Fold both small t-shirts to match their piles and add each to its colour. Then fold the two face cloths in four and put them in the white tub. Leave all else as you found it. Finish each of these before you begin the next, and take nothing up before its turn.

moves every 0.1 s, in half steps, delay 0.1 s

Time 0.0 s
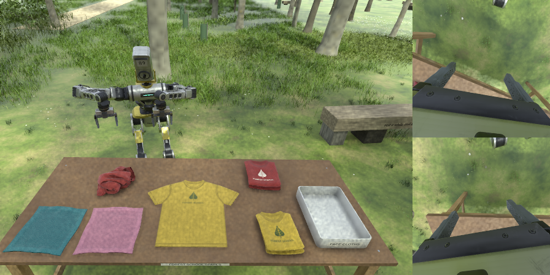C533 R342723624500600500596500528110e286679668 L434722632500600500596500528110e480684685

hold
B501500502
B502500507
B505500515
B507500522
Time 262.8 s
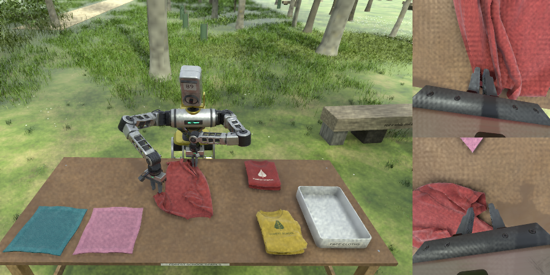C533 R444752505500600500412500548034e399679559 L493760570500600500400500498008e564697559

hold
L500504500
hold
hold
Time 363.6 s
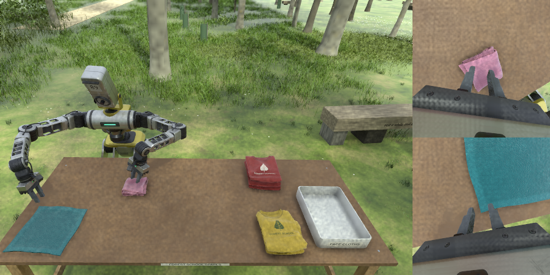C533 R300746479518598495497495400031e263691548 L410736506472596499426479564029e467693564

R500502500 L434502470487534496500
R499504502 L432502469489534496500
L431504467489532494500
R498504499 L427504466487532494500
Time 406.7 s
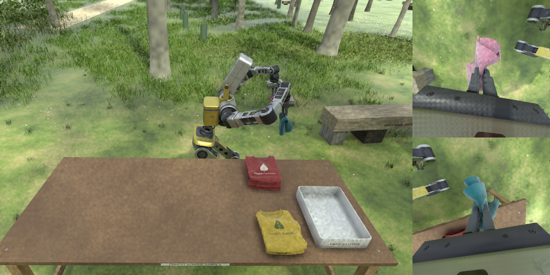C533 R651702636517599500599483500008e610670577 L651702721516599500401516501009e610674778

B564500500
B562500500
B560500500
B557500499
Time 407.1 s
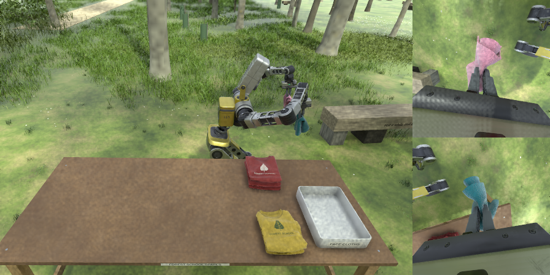C533 R678702637517599500599483500008e636670578 L678702721516599500401516501009e637674779

B553500499
B550500500
B547500500
B543500500
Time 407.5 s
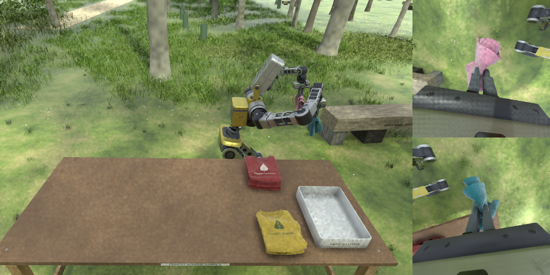C533 R700702637517599500599483500008e658670578 L701702721517599500401517501009e659674779

B539500500
B536500500
L500500500 B532500500
B528500500
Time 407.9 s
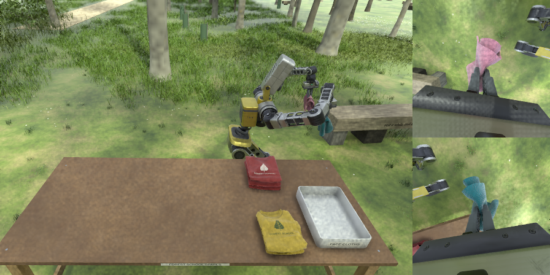C533 R717702637517599500599483500008e674670578 L718702721516599500401516501009e674674779

B524500500
B520500500
B515500500
B511500500
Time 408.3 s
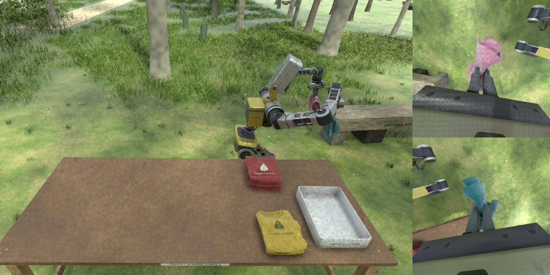C533 R727703637517599500599483500008e682670578 L727702722516599500401516501009e683674779

B507500500
hold
B501500496
B501500490
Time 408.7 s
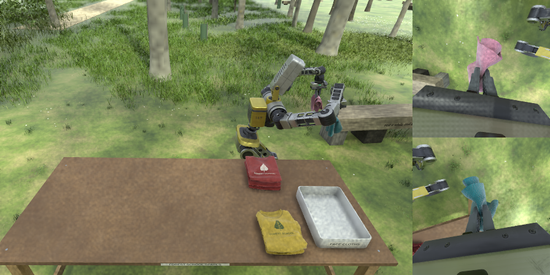C533 R729702637517599500599483499008e684670578 L730702721517599500401517501009e685674779

B503500483
B504500476
L501500498 B506499469
B507499462
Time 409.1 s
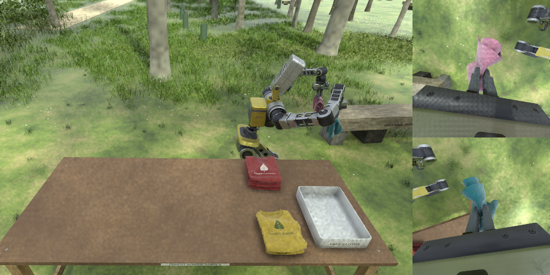C533 R727702629517599498598483493008e679670574 L734702714517599499402517508009e694674774

B508500456
R501500498500502500500 L500500500500502500500 B508500450
B509500445
R499500497 B510499439
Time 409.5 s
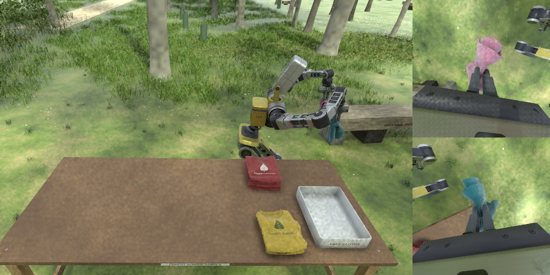C533 R724702616516599496597483481008e667670566 L741702699516599497403517520009e710674762

B511499434
B512499430
L499500497500502500500 B513499426
R500500500500502500500 B513499423
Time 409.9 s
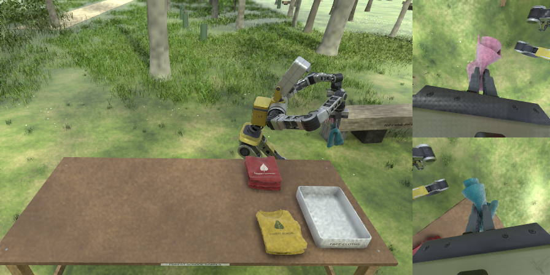C533 R714702597515599493591483462008e648670559 L747702675515599494409517538009e731674742

B513499420
B514499417
B515499415
B515499414
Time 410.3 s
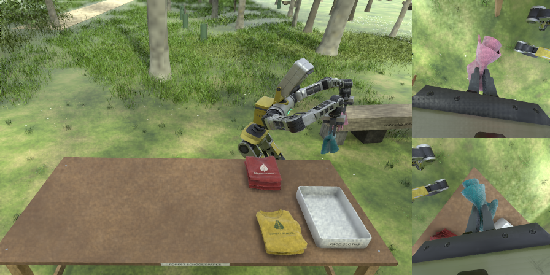C533 R698702576513599490579483441008e624670555 L749702644513599490421516559009e749674712

B514499414
B514499414
B514499414
B514499415
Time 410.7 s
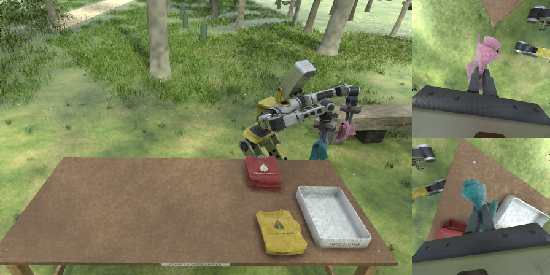C533 R673703557510599486559483421008e599670558 L740702608510599487441516579009e760674678

B514499417
B514499420
B513499423
B513499426
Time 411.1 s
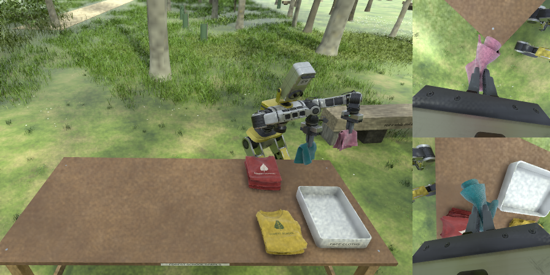C533 R648703548506599485538483409008e576670566 L726703581506599485462516591008e761674644

B512499430
B511499435
B510500440
B509500445
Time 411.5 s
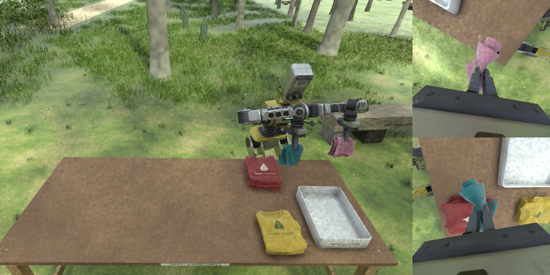C533 R629703545503599484522483404008e560670576 L712702563504599484479516596008e757674617

L502500501 B508500450
B507499456
R502500501 B507500463
B506500470
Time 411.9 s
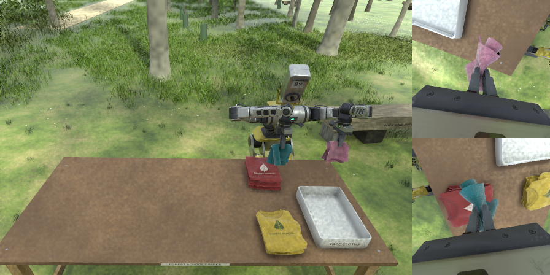C533 R614703545501599483508483402008e550670585 L698702552501599484493516598008e751674599

L502500501 B504500476
B502500483
R500498500 B501500491
L502500501 B504500497
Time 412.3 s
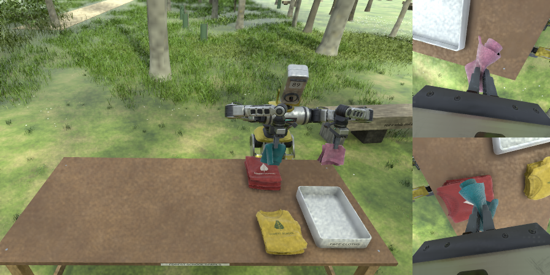C533 R607703546500599483501483401008e547670589 L691702547500599484499516599008e748674593

B514500500
B529500500
L501502496 B541500500
B544500500
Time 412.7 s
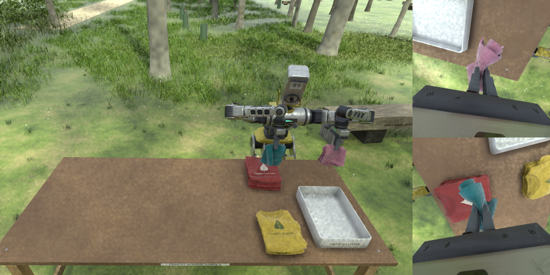C533 R607702538500599483501483401008e547669579 L692702539500599483499517599008e748674582

B537500500
B521500500
hold
R501498504
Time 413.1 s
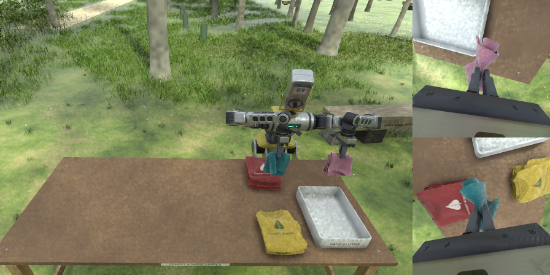C533 R608703524500599484501484401008e548670568 L692703525500599484499516599008e749674572

hold
hold
hold
hold
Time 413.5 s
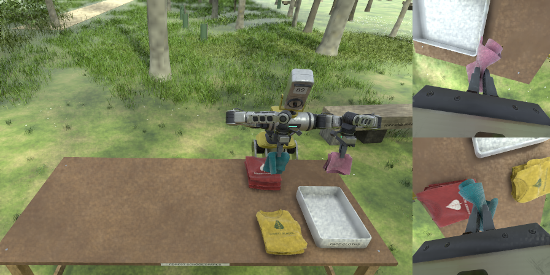C533 R608703525500599483501483401008e548670569 L692702526500599483499517599008e749674572

hold
hold
hold
hold
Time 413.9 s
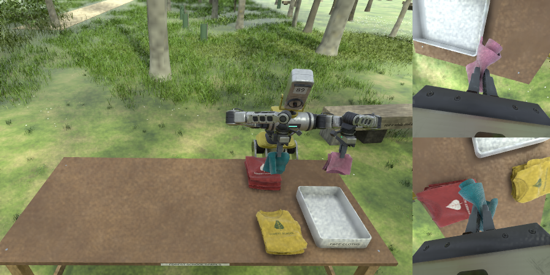C533 R608703525500599483501483401008e548670569 L692702526500599483499517599008e749674572

hold
hold
hold
hold
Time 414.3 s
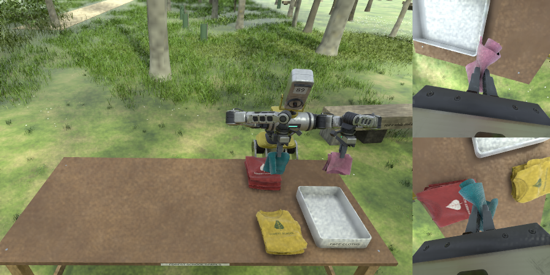C533 R608703525500599483501483401008e548670568 L692702526500599483499517599008e749674572

hold
L492500485496500499500
L484500465492500499500
L475500448489500501500
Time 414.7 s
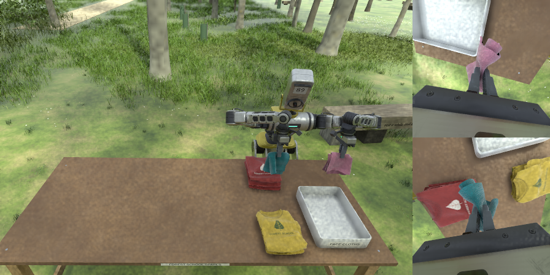C533 R608702525500599483501483401008e548670569 L691702524501598482499518598008e747673571

L469500435485500499500
L467500428482502498500
L469500427481502500500
L472500425481500500500
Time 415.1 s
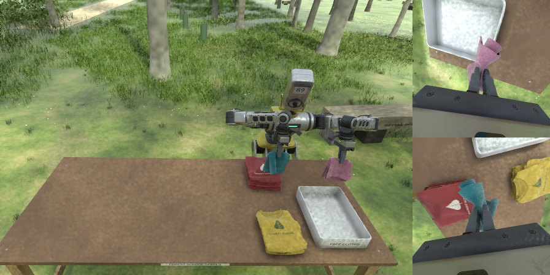C533 R608703525500599483501483401008e548670568 L684702509501596471499529596008e739673565

L472502425481500500500
L469508427481500500500
L471514429481500500500
L472520430481500500500
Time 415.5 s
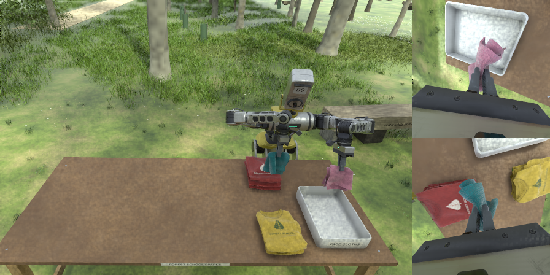C533 R608703525500599483501483401008e548670569 L678704495501592461498539592008e730674560

L476524431482500498500
L478526432482500498500
L483528431481500500500
L490530429483500501500
